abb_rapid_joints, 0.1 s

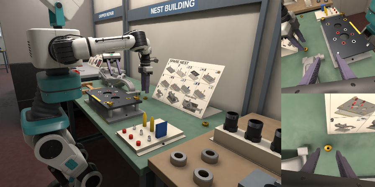R joints 98 12 -110 66 -75 77 62, 555 -75 47, -1 0 -100, -20 -98 0, 52. L joints 90 57 -92 101 -50 66 -66, 434 115 145, -13 -70 -71, -98 18 0, 52. Torso joints 329. Base. Camera -113 -1013 384, 53 79 -30, 83 -56 0
T_ROB_R: MoveAbsJ [97.8,12.3,-110.0,66.0,-75.0,76.8,62.1], vmax, fine, tool0;
T_ROB_R: g_MoveTo 52.1;
T_ROB_L: MoveAbsJ [90.5,56.6,-92.0,100.7,-49.7,65.5,-65.7], vmax, fine, tool0;
T_ROB_L: g_MoveTo 52.0;
Set_torso [329.1];
Set_base [0.0,0.0,0.0];

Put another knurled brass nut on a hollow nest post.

T_ROB_R: MoveAbsJ [96.8,12.3,-110.6,66.2,-76.0,75.3,62.5], vmax, fine, tool0;
T_ROB_L: MoveAbsJ [90.8,56.5,-92.4,100.8,-49.8,65.3,-65.6], vmax, fine, tool0;
Set_base [-0.1,0.0,0.0];
